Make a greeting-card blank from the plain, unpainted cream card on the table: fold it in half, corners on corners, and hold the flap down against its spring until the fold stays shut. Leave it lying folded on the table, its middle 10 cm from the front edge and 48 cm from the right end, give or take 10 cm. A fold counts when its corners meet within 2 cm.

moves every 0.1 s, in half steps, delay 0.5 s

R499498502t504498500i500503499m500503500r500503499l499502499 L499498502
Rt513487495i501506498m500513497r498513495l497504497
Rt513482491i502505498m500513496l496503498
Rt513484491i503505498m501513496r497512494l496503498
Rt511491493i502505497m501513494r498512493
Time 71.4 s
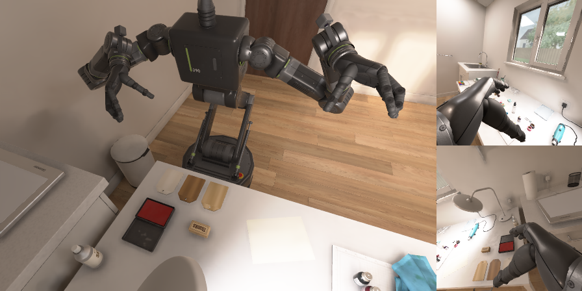C548 R434596379566558452441502420096t515488623i521606624m504606625r487607622l472604602e362615456 L572572340467553422429540558096t515512623i521394624m504394625r487393622l472396602e609621417

Rt509496497i501505498m500513494r498512493l498504497
Rt509499497i500505497m500512493r499511492l499504497
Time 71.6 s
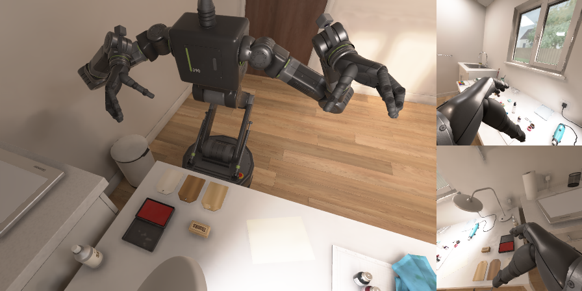C548 R434596379566558452441502420096t520484622i521608623m504611625r487612620l471606601e363614456 L572572340467553422429540558096t515512623i521394624m504394625r487393622l472396602e609621417

Rt508497496m500511493r499511491l499504497
Rt509495495i500505497m500509494r499510491
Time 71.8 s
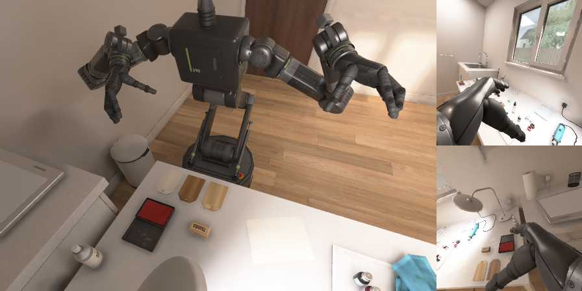C548 R434596379566558452441502420096t530471615i523611622m504621622r485620616l468606601e363614456 L572572339467553422429540558096t515512623i521394624m504394625r487393622l472396602e609621417

Rt506498497m500506496r499507493l499504497
Rt508498496i501505497m500504497r500505495l499504497
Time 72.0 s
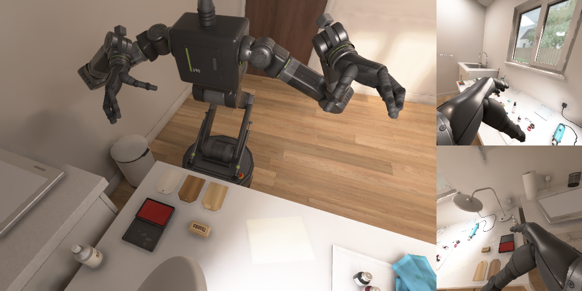C548 R434596379566558452441502420096t538472615i524613621m504632617r484631610l467607601e363614456 L572572339467553422429540558096t515512623i521394624m504394625r487393622l472396602e609621417

Rt509497494i501505497m500503498r500503497l499504497
Rt509500496i501505497m500503499l499503497
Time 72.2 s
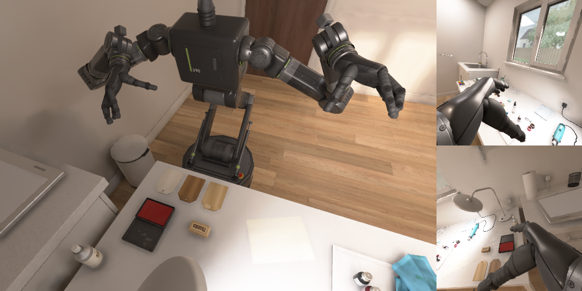C548 R434596379566558452441502420096t542469612i524613621m504637613r483636606l467608600e363614456 L572572339467553422429540558096t515512623i521394624m504394625r487393622l472396602e609621417

Rt509501497i500505497m500502499l499503497
Rt506501498i500505497m500503498l499503497
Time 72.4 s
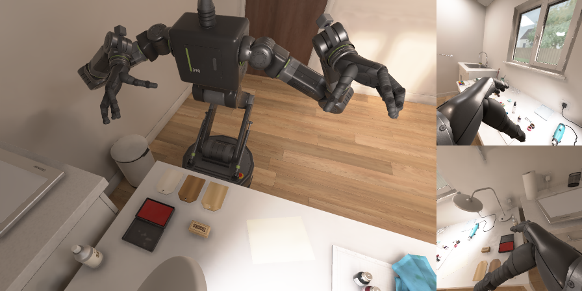C548 R434596379566558452441502420096t548471612i524614621m504642610r483642600l467610599e363614456 L572572339467553422429540558096t515512623i521394624m504394625r487393622l472396602e609621417

Rt508501496i500505497m500503497
R498498503t510501495i501505497m500503498
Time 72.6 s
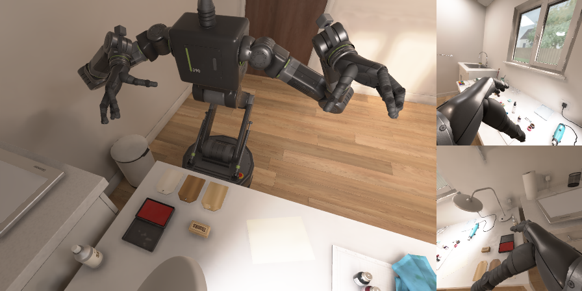C548 R434596379566558452441502420096t553468608i524614621m504644608r483644598l466612597e363614456 L572572339467553422429540558096t515512623i521394624m504394625r487393622l472396602e609621417

Rt508501496i501505497m500502499
R498498503t508501496m500502499
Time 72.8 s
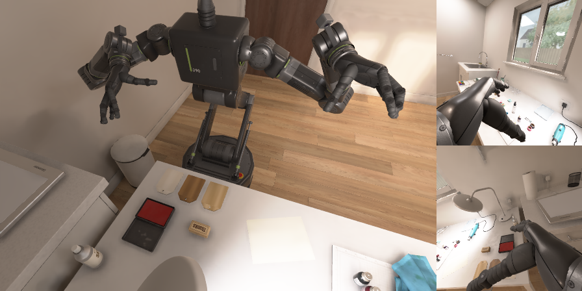C548 R434596379566558452441502420096t559469606i524615620m504646608r483644598l466612597e363614456 L572572339467553422429540558096t515512623i521394624m504394625r487393622l472396602e609621417

Rt510501493i500505497m500503498
Rt511501492i500505497m500503497l499503497
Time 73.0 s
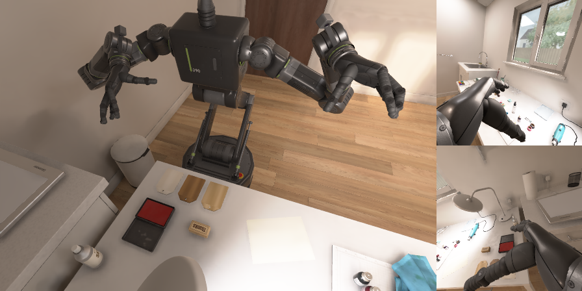C548 R434596379566558452441502420096t564469604i524615620m504648606r483644598l466613596e363614456 L572572339467553422429540558096t515512623i521394624m504394625r487393622l472396602e609621417

Rt511501491i500505497
Rt510502491i500505497 Lt501500500i500499500
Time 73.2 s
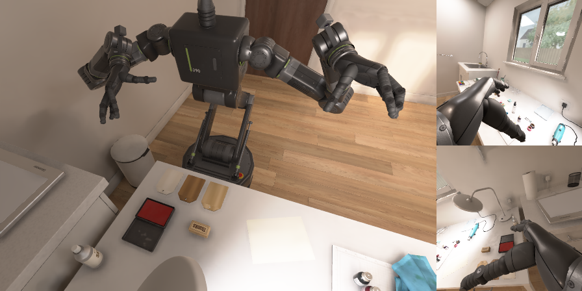C548 R434596379566558452440502420096t570471601i524616620m504650605r483644598l466613596e362614457 L572572339467553422429540558096t515512623i521394624m504394625r487393622l472396602e609621417

Rt510502490i501505497 Lt520488503i501493497m500496500r500499500
Rt509502491i501505497 Lt550458495i502483492m500486497r499491497l499498499
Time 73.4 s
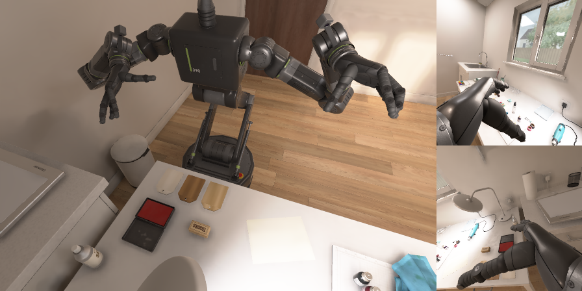C548 R434596379566558452440502420096t576473599i524617619m504652604r483644598l466613596e362614457 L572572340467553422429540558096t515512623i521394624m504394625r487393622l472396602e609621417

Rt506502494i501505497 Lt557429477i504469479m500466488r498484494l495492495
Rt507503493i500505497 Lt531414458i504471478m500467485r496471483l491486489
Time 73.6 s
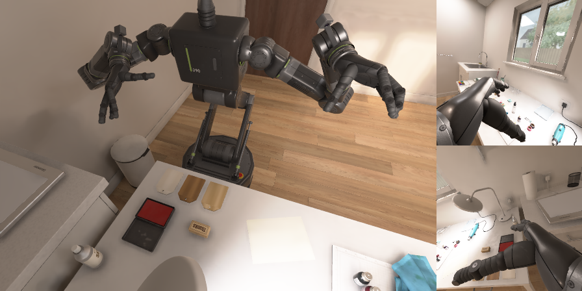C548 R434596379566558452440502420096t584474593i524618619m504653602r483644598l466613596e362614457 L572572339467553422429540558096t515512623i521394624m504394625r487393622l472396602e609621417

Rt507503491i500505496 Lt492425457m500474483l491486487
Rt507503491i500505496 Lt478455473i502491491m501486488r498486489
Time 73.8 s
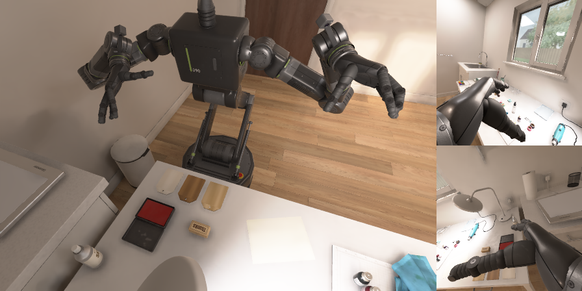C548 R434596379566558452440502420096t590475587i524620617m504653602r483644598l466613596e362614457 L572572339467553422429540558096t521509624i521393624m504393625r487393622l472396602e609621417

Rt506503491l499503497 Lm501492492r499492492l497496495
Rt505503494i501505496 Lt491495498i501496495r499494493l498497496
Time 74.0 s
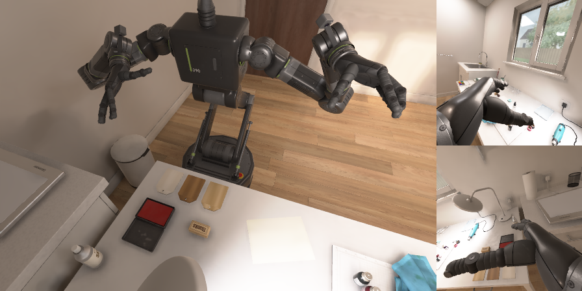C548 R434596379566558452440502420096t596477582i525623615m504653602r483644598l466613596e362614457 L572572339467553422429540558081t566472618i523377616m504375622r486384619l470393601e609621417

R500500503t505503494 L496500502t496498499i500499498
R509506504498496503500t505503493i501505496 L493512503500504497500
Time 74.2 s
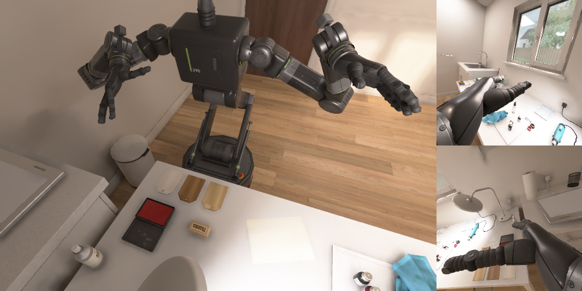C548 R434596379566558452440502420096t600479577i525625614m504653602r483644598l466613596e362614457 L572572339467553422429540558041t576415585i525363605m504355610r484364607l464383592e609621417

R519516504495492507500t506504488i500505496 L487528501497510493500i501496495
R536530494489488512500t506503486i500505496 L482554497497520488500
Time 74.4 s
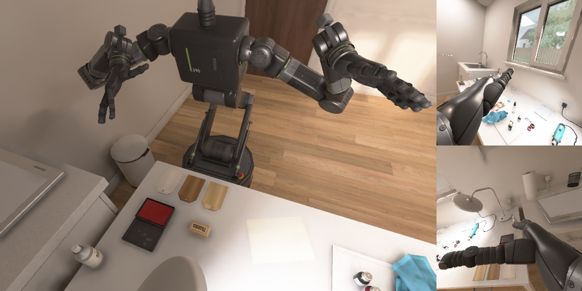C548 R434596379566558452440502420096t605482570i525626613m504653602r483644598l466614596e362614457 L572572340467553422429540558028t558398575i526361602m505347603r483358601l461381590e609621417

R551542487486484517500t504502488i500505496 L476574495496528482500
R560548484483480520500t504503490i500505496 L475588494495532479500i500496495
